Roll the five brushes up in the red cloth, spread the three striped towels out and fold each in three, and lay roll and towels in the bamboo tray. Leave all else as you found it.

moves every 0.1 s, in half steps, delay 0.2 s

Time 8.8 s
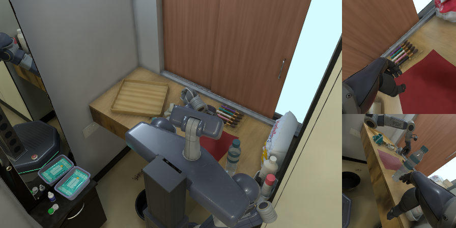C546 R579835432494595530481469593096t515488623i521606624m504606625r487607622l472604602e528834380 L552835557499600499436499423025t515473624i521434625m504433625r488432622l473430609e469818517

L538514530
L535512530
L535512530501498499500
L534512529501496499500
L531512526
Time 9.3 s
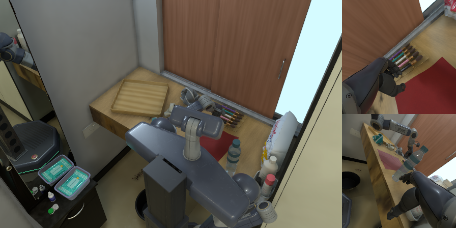C546 R579835432494595530481469593096t515488623i521606624m504606625r487607622l472604602e528834380 L562839565500600499438499422026t515474624i521433625m504433625r488432622l473430609e476816521

L529510523e523484514
L526508520500498500500
L522508518
L519506515501498499500
L511502509
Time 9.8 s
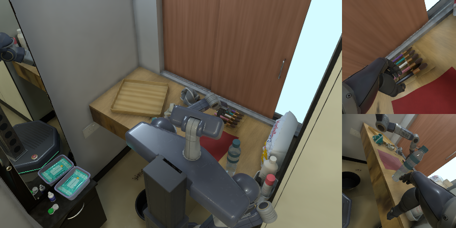C546 R579835432494595530481469593096t515488623i521606624m504606625r487607622l472604602e528834380 L570843573500600499439499420027t515474624i521432625m504433625r488432622l473430609e484812525

hold
hold
hold
hold
hold
